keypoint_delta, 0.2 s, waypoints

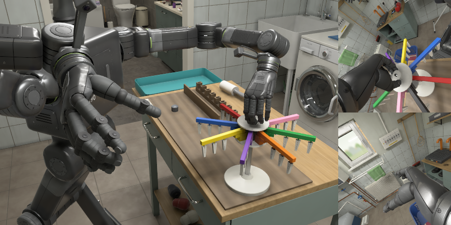R -49 218 366, 84 42 -34, -34 -8 -94, 96, tips 15 -12 123, 21 106 124, 4 106 125, -13 107 122, -28 104 102. L 240 471 840, 6 100 -6, 56 1 83, 25, tips 15 -25 125, 21 -66 126, 5 -64 125, -13 -58 122, -28 -61 110. Base. Camera 724, -1 47 88, 100 3 0

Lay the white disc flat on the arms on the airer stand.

R500500500500500500500500500 L500508500492499489508499512t500488498i499510497m499504498r500499500 B500500500
